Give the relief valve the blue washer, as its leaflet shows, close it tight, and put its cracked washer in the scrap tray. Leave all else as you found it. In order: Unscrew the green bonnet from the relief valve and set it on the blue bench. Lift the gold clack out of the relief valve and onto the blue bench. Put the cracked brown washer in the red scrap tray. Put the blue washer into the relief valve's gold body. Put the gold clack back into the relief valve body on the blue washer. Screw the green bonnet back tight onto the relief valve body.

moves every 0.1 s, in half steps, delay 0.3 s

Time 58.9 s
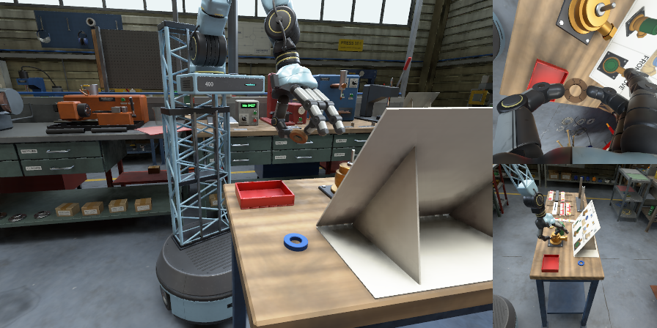C518 R533530403515594471559468426036t500471658i530595676m500530660r470595676e494361468

R457514495513454518500e437520457
R458520494514452516500e436526455
R458524494516452513500e436534450
R460532495517450511500e434542445
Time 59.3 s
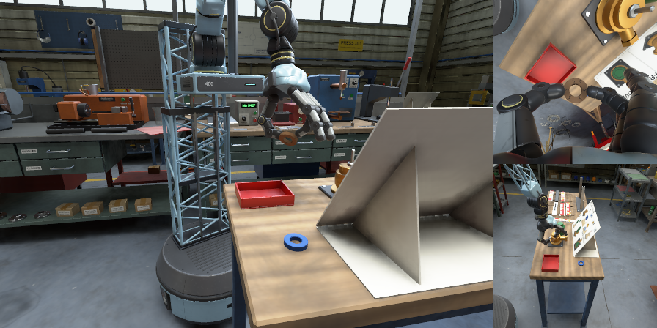C518 R526531402509597479580481444036t500471658i530595676m500530660r470595676e482363461

R463542494518448509500e433556438
R467552494519446508500e438568433
R477552497518454505500e454566442
R488546498514466503500e470558455
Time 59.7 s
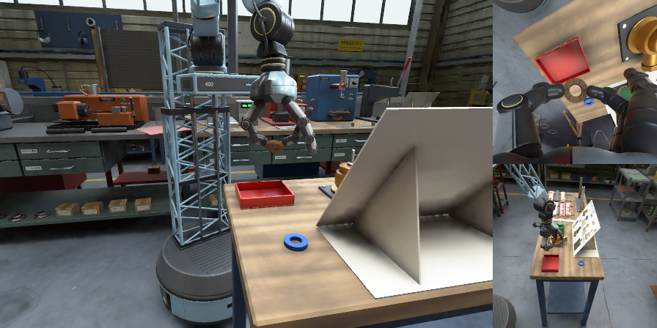C518 R517537401503600493597495476036t500471658i530595676m500530660r470595676e468370450

R496536500508476502500e484544467
R498526499506484501500e492530477
R500514500e497516489
hold
